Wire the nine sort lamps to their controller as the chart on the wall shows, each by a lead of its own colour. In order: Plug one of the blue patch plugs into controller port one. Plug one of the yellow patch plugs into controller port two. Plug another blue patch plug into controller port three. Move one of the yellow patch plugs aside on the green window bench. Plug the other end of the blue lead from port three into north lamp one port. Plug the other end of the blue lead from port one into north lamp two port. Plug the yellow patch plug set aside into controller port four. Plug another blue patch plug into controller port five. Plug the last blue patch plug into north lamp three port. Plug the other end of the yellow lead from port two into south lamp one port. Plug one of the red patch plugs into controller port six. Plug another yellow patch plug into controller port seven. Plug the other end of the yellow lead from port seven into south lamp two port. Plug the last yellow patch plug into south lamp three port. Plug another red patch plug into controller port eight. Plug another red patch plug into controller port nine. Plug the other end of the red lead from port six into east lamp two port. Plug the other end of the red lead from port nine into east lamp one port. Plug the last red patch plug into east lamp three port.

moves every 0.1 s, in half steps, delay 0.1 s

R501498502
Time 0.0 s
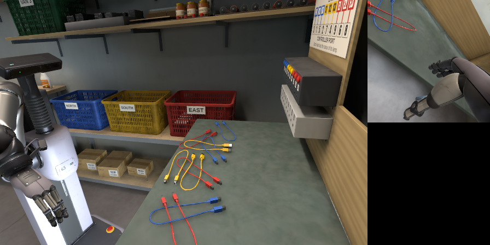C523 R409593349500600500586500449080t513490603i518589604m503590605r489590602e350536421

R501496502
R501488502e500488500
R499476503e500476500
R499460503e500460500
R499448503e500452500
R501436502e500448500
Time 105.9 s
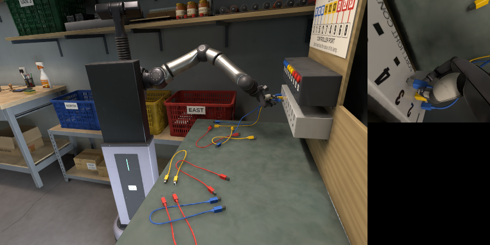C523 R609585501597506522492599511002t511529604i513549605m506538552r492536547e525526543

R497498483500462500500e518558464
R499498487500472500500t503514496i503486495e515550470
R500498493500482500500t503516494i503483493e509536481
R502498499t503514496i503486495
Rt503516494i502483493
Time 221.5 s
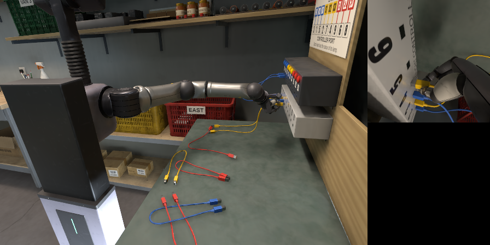C523 R606585487587500549492599515000t508532603i513550606m505538553r492535547e496557479

hold
R502494496499500498500
R497492499
R496492500
R497492502
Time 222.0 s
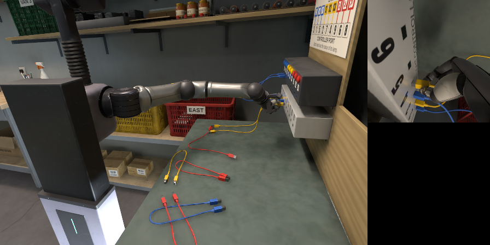C523 R607585486587500549492599514000t508533603i513550606m505538553r492535547e496557479

R497492502
R496492500
R496492498
hold
R498494497
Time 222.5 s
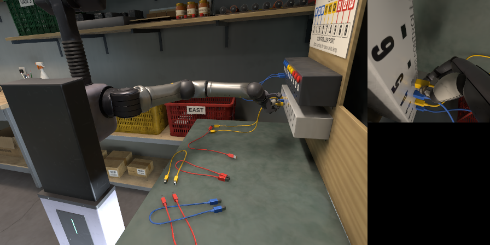C523 R606585486587500549492599514000t509532603i513550606m505538553r492535547e496557480

hold
R502496496
R505496497
R507496496
R509496495
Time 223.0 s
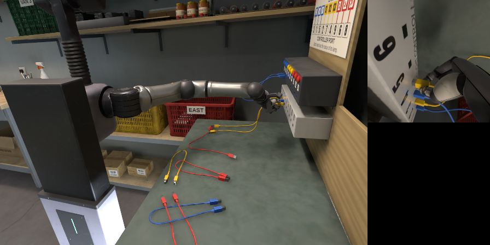C523 R607585486587500549492599514000t509533603i513551606m505538553r492535547e497557479

hold
hold
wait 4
R506494494
R508494493
R511492491
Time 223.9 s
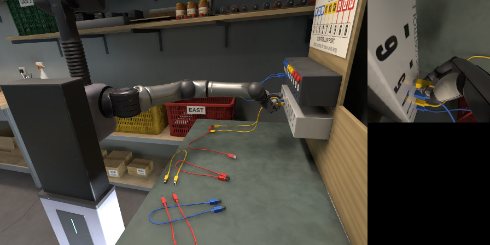C523 R607585486587500549491599515000t508533603i513551606m505538553r492535547e497557478

R514492489
R517492485
R520494483
R520494483t511531482i509459474r499501500
R520494483
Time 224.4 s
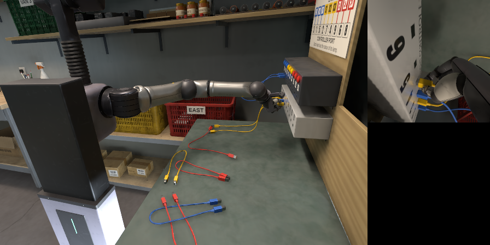C523 R610584485587500549491599514000t506536602i513553606m505537553r492535547e499556475

R512494488t512531481
hold
hold
hold
hold
R505496492t511527484i508461477
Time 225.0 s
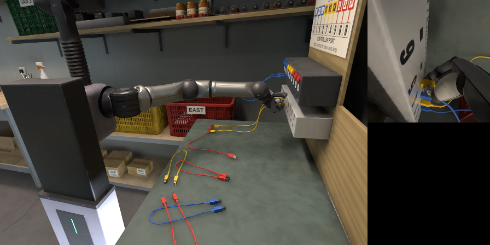C523 R610584485587500549491599515000t505537601i513554606m505537553r491536547e500556474

Rt509512494i504475489m500500502r501499503
R501496495t508493502i501494498m500499506r501498506
R500496496t507487503i500502499r500499506e495508503
R497496495t507486503i499502499r500499505
R492496498t504487502i499502499m500500502r500499503
R482496497t505488502m500500502r500499502
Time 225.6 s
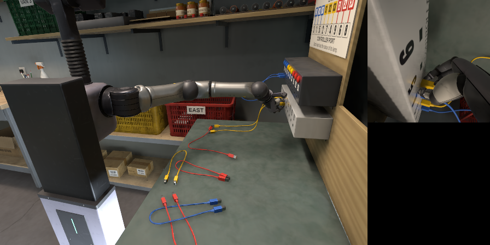C523 R610584484587500549492599515008t510526604i513556605m505536559r492534554e499557475

R471498494t506490501
R450498497t505494501m500500502
R430500500496500500500t500501500i500499500m500500502e449506558
R413504503488500500500t498505500e431510569
R406510502478500499500e424520568
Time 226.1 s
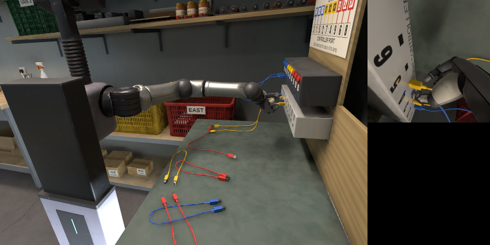C523 R600584484587501548492599512015t514519605i512557605m505536562r491534555e491557485

R409520496467500499500e426524560
R416528484455500499500e429536549
R428538468444500500500e435548536
R439544455438500502500e444556524
R445548447437498503500e454560513
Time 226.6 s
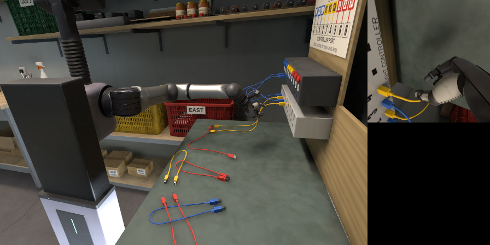C523 R583591480588516546493598480011t513522605i512556605m505536562r491534555e476565495

R450548443437496503500e456562508
R450548443435494504500e462560502
R451548445436494505500e461562497
R452546447436492505500e459564494
R455546448436490505500e461566488
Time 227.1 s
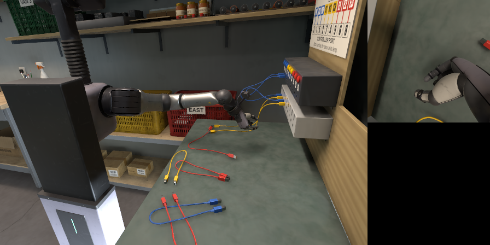C523 R573602468585538537492578438011t513522605i512556605m505536562r491534555e468578496

R457544447437486507500e460566484
R457542447439484506500e460564480
R459536443440482508500e461562477
R461532442439482506500e460562472
R462528439439480506500e462562467
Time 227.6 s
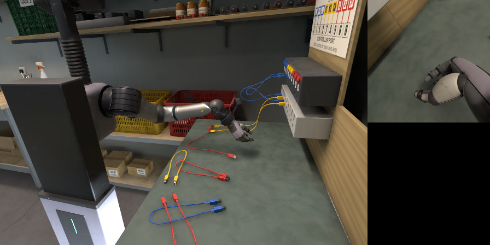C523 R564612456579556525499542409011t513522605i512556605m505536562r491534555e459592492

R466524439440480505500e461560465
R468520442446480507500e464554463
R474516448454484504500e470546465
R479512461464488503500e475536470
R486508473476492503500
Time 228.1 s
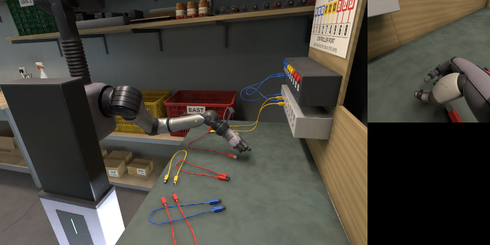C523 R558616444574566512511505401011t513522605i512556605m505536562r491534555e452603484

R492504486487494501500
hold
hold
hold
hold
B495502500
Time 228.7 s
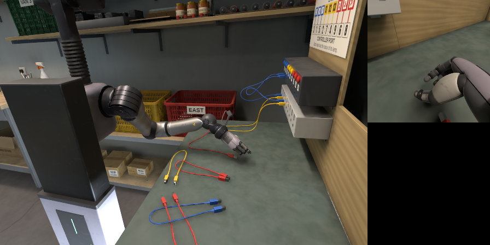C523 R557617442574567510513500401011t513522605i512556605m505536562r491534555e450604483

B486505501
B476509503
B466513504
B458516504
B450518505
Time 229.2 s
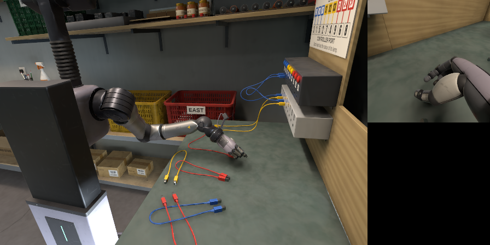C523 R548617433574567510514500401011t513522605i512556605m505536562r491534555e441604472

R497498499 B444520506
B439523506
B436524506
B434524507
B433524507
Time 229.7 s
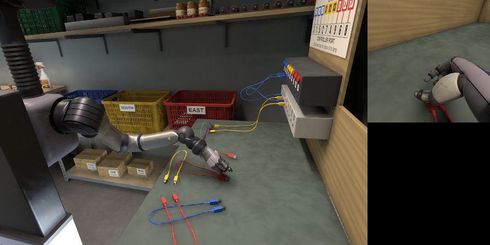C523 R527617409573567512516500401011t513522605i512556605m505536562r491534555e419604446

B435524507
B439523506
B444521506
B449519505
B457516504
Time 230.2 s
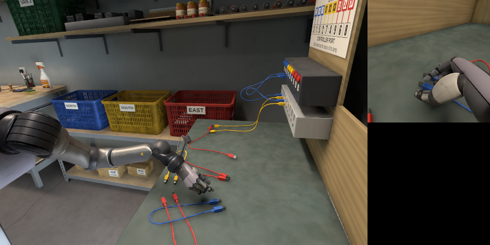C523 R507617386573567514519500402011t513522605i512556605m505536562r491534555e398604421

B466513503
B475509503
B485505502
hold
hold
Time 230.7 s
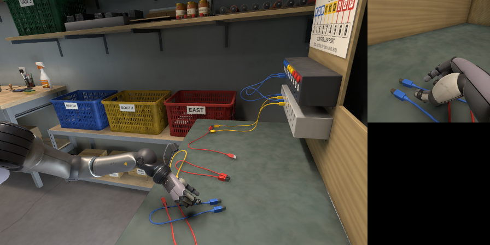C523 R500617377573567514519500402011t513522605i512556605m505536562r491534555e391604411

hold
hold
hold
hold
hold
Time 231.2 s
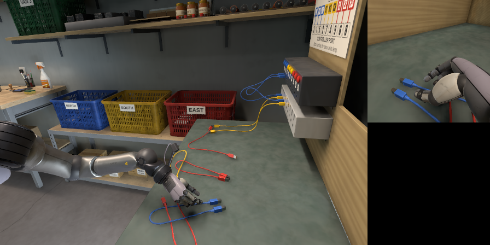C523 R500617377573567514519500402011t513522605i512556605m505536562r491534555e391604411

R502502496t499498499i500502500
R509508492
R520518483t499498500
R530528475i500501500
R533532473500502500500
R531532477e531514477
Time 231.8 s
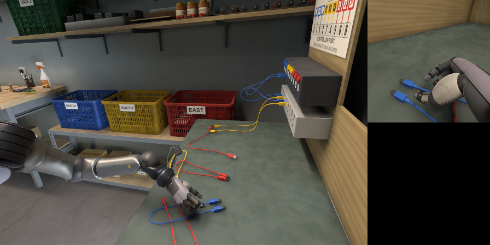C523 R504621375573567514519500402015t512520605i512558605m505536562r491534555e395606409

R523530484
R515524494
R508518502
R505512509
R507508512
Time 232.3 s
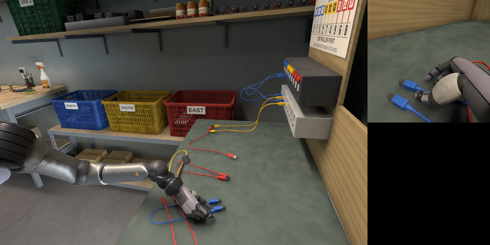C523 R508627372573567514519500402015t512520605i513559605m505536562r491534555e398607407

R510504513
R518500510
R520500507
R519500505
R513500502
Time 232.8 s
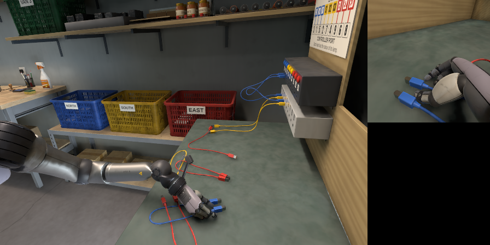C523 R512628375573567514518500402015t513520605i513559605m505536562r491534555e401606407

R507500500
hold
Rt500499499
hold
hold
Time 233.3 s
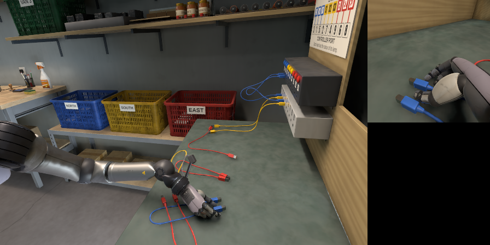C523 R513628375573567514519500402015t513520604i513559605m505536562r491534555e402606407

hold
hold
R496500500t499507500i500492500
Rt500510500i501490500
Rt500510501i501492500
Rt500503501i501494500
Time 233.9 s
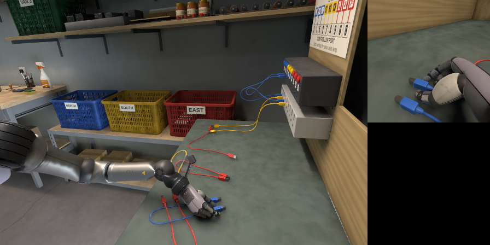C523 R513628375573567514518500402006t513525604i513552605m505536562r491534555e402606407

R497496499t499498500i500499500
R497490499t500510497i502487496m500500499r500500499e501502497
R498470501t501521492i504477490m500500497r500500498e503498501
R498448501e507492508
R500438500t501513496i502487495m500500497r500500497e510486513
